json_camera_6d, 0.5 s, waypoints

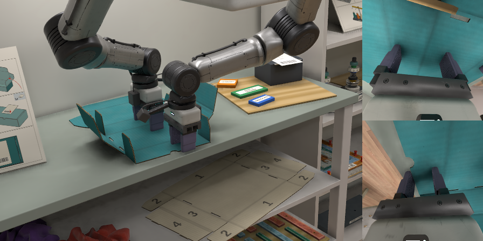R 4 55 1392, 3 90 43, -52 -36 78, 41. L -92 -1 1535, 5 92 39, 52 31 -80, 87. Base. Camera 603, -5 -92 -39
{"right": {"position": [0.004, 0.055, 1.392], "rotation": [-0.856, 0.243, -0.456, -0.516, -0.356, 0.779], "gripper": 0.041}, "left": {"position": [-0.092, -0.001, 1.535], "rotation": [0.856, -0.242, 0.458, 0.515, 0.308, -0.800], "gripper": 0.087}, "base": [0.000, 0.000, 0.000]}

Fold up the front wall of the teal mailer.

{"right": {"position": [-0.002, 0.034, 1.394], "rotation": [-0.857, 0.243, -0.454, -0.514, -0.334, 0.790], "gripper": 0.040}, "left": {"position": [-0.092, 0.008, 1.538], "rotation": [0.854, -0.241, 0.462, 0.519, 0.320, -0.792], "gripper": 0.086}, "base": [0.000, 0.000, 0.000]}
